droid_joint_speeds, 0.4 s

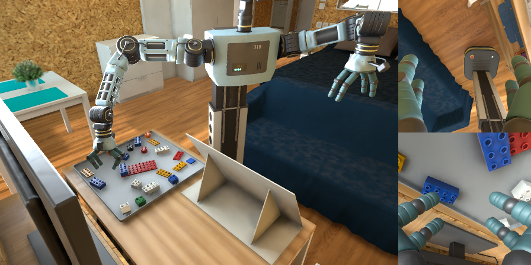R joints 54 105 -98 84 -68 35 75, 287 -660 80, 26 -8 -96, 29 96 0, 54, tips 19 -35 118, 19 35 118, -19 35 118, -19 -35 117. L joints 118 42 -103 85 -70 98 -47, 508 215 393, 0 0 -100, 0 -100 0, 112, tips 19 66 131, 19 -66 131, -19 -66 131, -19 66 131. Torso joints 772. Base. Camera 1164 -471 733, -83 19 -52, 23 97 -2

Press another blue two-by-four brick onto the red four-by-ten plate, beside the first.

[-0.10, -0.37, 0.15, -0.62, -0.06, 0.15, 0.79, 0.51, 0.000, 0.000, 0.000, 0.000, 0.000, 0.000, 0.000, 0.000, 0.000, 0.000, 0.000, 0.000, 0.00, 0.01, 0.00, 0.02, 0.00, 0.00, 0.00, 0.00, 0.000, 0.000, 0.000, 0.000, 0.000, 0.000, 0.000, 0.000, 0.000, 0.000, 0.000, 0.000, 0.000, 0.000, 0.000, 0.000]
